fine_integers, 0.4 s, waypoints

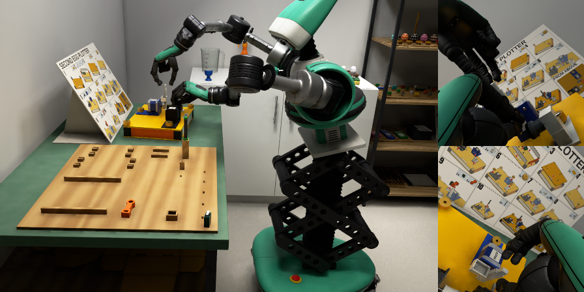R 604 -5 1018, -1 -2 -100, 99 -13 0, 26, tips 15 26 124, 23 66 126, 6 67 125, -10 41 62, -21 40 56. L 573 -9 942, 78 -11 -62, -62 8 -78, 0, tips 16 -42 124, 24 -49 125, 5 -43 121, -10 -43 57, -22 -41 52. Base. Camera 447 1470 1378, -3 -92 -38, -100 2 3
60397,-520,101793,23540,20689,-245,2565,1488,2628,12402,2333,6640,12567,643,6745,12505,-974,4074,6175,-2116,3964,5630,57296,-932,94208,-15861,18128,-8761,0,1629,-4226,12404,2396,-4921,12526,532,-4307,12135,-1020,-4250,5702,-2174,-4091,5213,0,0,0

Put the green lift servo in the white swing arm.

60412,-514,103187,23549,20683,-257,2595,1524,2582,12390,2332,6679,12575,644,6723,12486,-973,4066,6541,-2116,3964,5830,57290,-949,94192,-15862,18127,-8766,0,1516,-4420,12304,2371,-5019,12530,551,-4976,12514,-1020,-4150,6102,-2074,-3991,5513,3,-1,0
